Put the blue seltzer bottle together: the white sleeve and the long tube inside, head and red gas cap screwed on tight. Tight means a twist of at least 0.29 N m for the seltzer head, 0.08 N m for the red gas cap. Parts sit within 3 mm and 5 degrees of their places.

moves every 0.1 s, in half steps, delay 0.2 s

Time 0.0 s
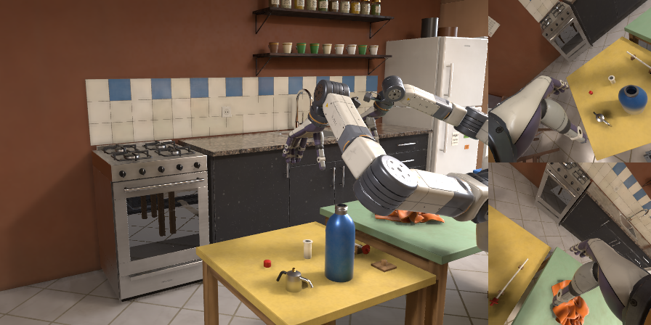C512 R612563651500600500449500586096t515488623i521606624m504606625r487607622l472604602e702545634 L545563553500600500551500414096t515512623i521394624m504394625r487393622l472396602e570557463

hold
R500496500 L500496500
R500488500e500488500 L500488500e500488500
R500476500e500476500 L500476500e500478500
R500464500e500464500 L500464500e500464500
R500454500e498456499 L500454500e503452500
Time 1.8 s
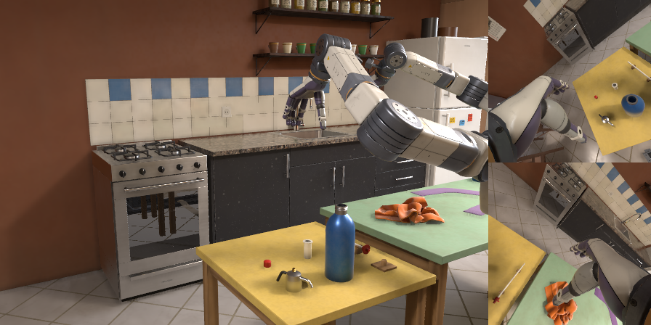C512 R612532651500600500449500586096t515488623i521606624m504606625r487607622l472604602e702516634 L545532553500600500551500414096t515512623i521394624m504394625r487393622l472396602e571526463

R500458500e500458500 L500458500e500458500
R500458500e500458500 L500458500e500460500
R500460500e500458500 L500458500e500460500
R500462500e500460500 L500460500e500462500
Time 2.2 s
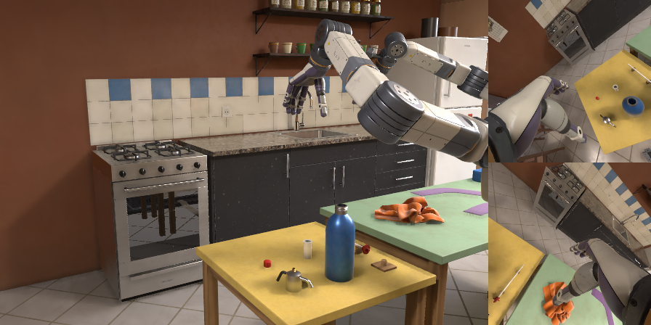C512 R612524651500600500449500586096t515488623i521606624m504606625r487607622l472604602e702507634 L545524553500600500551500414096t515512623i521394624m504394625r487393622l472396602e571518463

R500464500e500464503 L500466500e497466500
R500474500e503470505 L500476500e494478500
R500488500
L500498500
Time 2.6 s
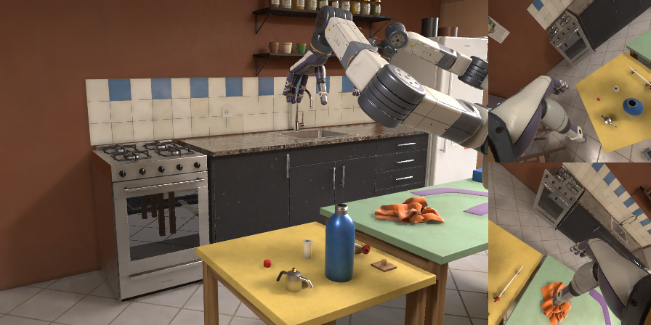C512 R612517651500600500449500586096t515488623i521606624m504606625r487607622l472604602e702500634 L545517553500600500551500414096t515512623i521394624m504394625r487393622l472396602e570511463

hold
hold
hold
hold
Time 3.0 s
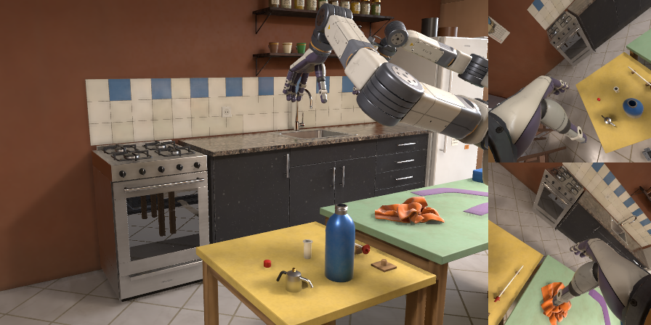C512 R612517651500600500449500586096t515488623i521606624m504606625r487607622l472604602e702499634 L545517553500600500551500414096t515512623i521394624m504394625r487393622l472396602e570511463

B500502504
B500511515
B501523532
B502534548
B502541559
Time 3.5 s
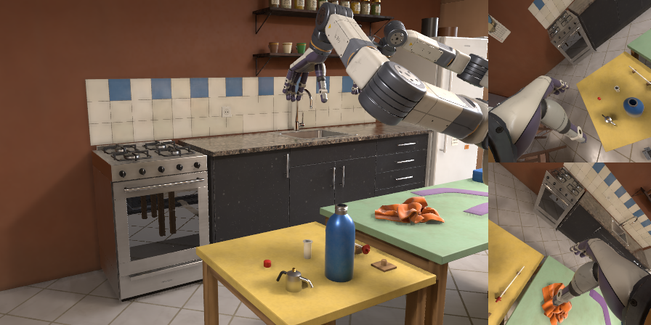C512 R607517648499600499447500585096t515488623i521606624m504606625r487607622l472604602e693499632 L543516548499600500553500415096t515512623i521394624m504394625r487393622l472396602e569511454

B504545564
B507544563
B508538557
B508529544
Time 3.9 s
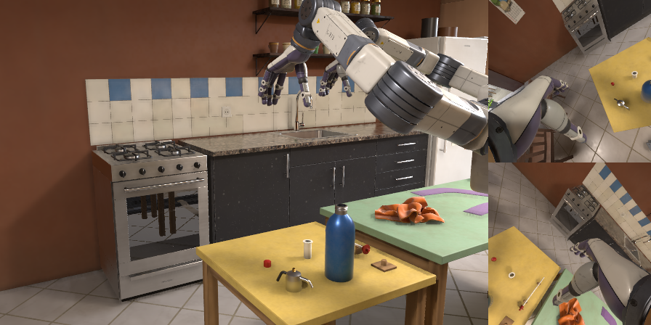C512 R567517618500600500432500574096t515488623i521606624m504606625r487607622l472604602e655499620 L522517509500600501568500426096t515512623i521394624m504394625r487393622l472396602e566511423

B506518527
B502507511
hold
R510498506
